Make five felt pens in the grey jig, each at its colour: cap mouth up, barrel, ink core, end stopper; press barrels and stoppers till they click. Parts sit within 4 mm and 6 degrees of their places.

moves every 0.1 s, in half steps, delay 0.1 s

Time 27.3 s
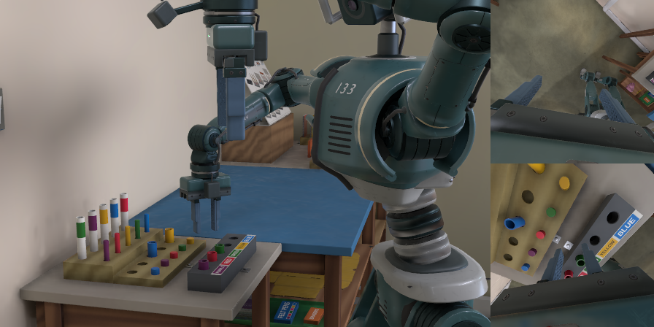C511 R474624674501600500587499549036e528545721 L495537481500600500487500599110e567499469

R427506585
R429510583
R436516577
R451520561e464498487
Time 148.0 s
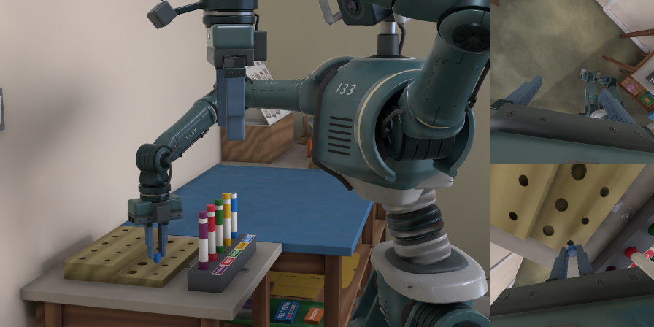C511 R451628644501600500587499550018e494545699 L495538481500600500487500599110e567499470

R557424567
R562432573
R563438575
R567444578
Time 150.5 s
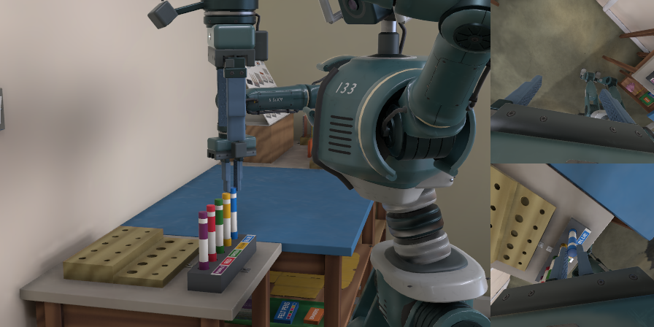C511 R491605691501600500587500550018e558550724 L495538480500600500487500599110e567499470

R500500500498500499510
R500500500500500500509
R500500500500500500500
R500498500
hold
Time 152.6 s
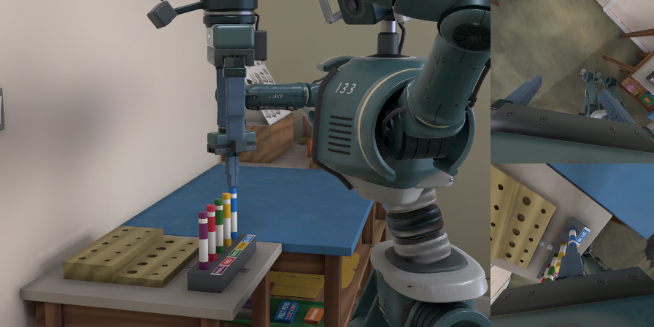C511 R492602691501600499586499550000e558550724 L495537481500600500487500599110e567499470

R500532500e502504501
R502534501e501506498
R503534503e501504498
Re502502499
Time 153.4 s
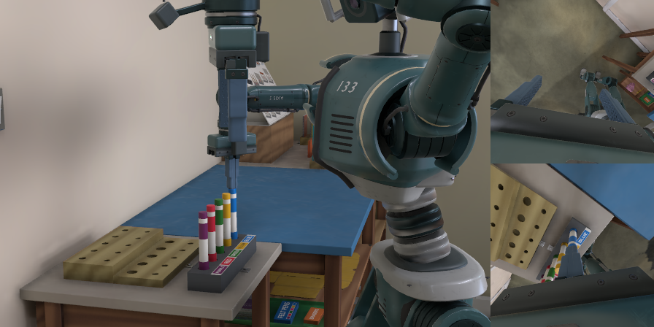C511 R492603690500600500586500550000e558551724 L495538480500600500487500599110e567499469

R499488502
hold
hold
hold
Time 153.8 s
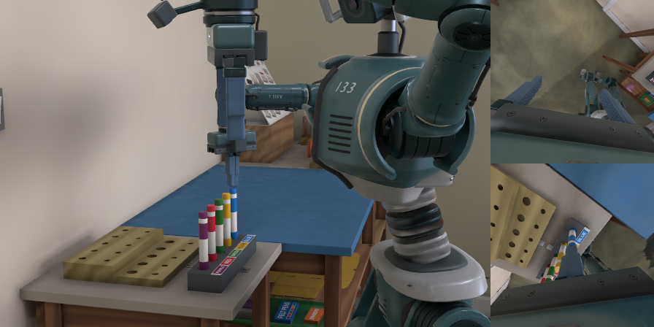C511 R492601691501600499586499550000e558551724 L495537481500600500487500599110e567499470

R500472500500500500515
R505440497500500500530
R516416494
R527410493500500500540
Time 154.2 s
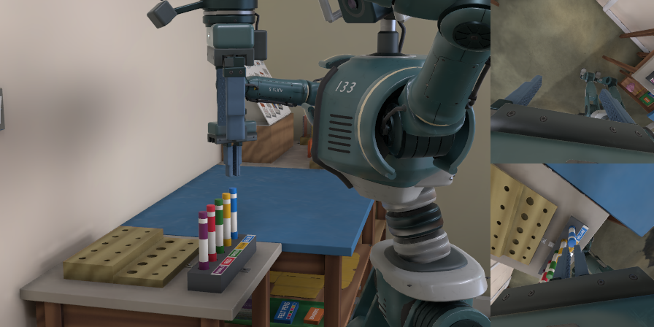C511 R492593690501600499586500550014e558551724 L495537481500600500487500599110e567499470

R531430493500500500540
R531458493501500498540e512496501
R520482496501500498540e510492501
R507494498501500498540
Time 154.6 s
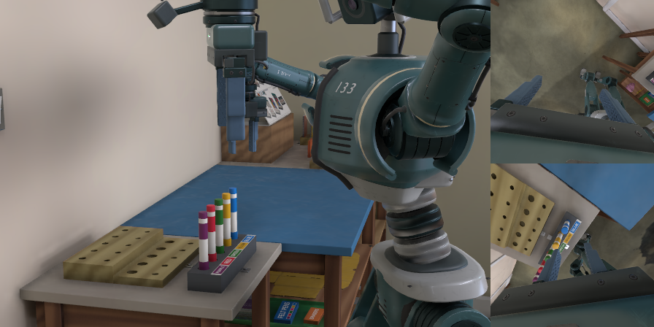C511 R498580689501600500586500550050e559551724 L495538481500600500487500599110e567499470

R500500500500500500536
R500502500
hold
hold
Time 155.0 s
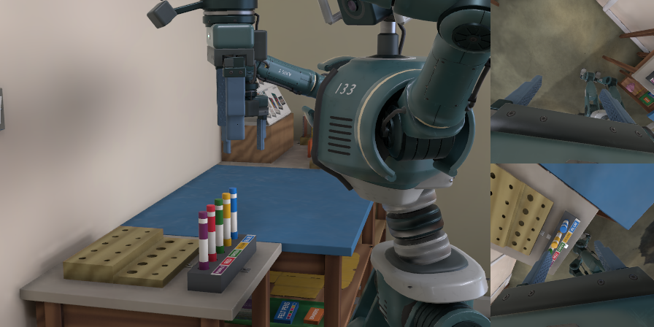C511 R499580689501600500586499550086e560550724 L495537481500600500487500599110e567499470

hold
hold
hold
hold
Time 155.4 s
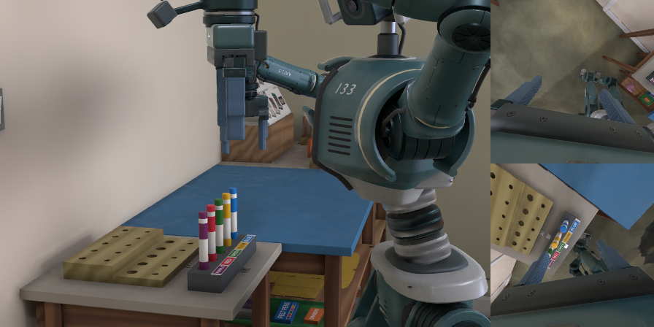C511 R499580689501600500586499550090e560550724 L495537481500600500487500599110e567499470

hold
hold
hold
hold
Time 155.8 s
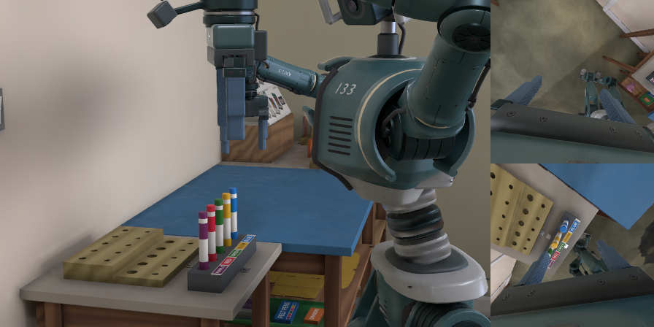C511 R499580689501600500586499550090e560550724 L495537481500600500487500599110e567499470

done
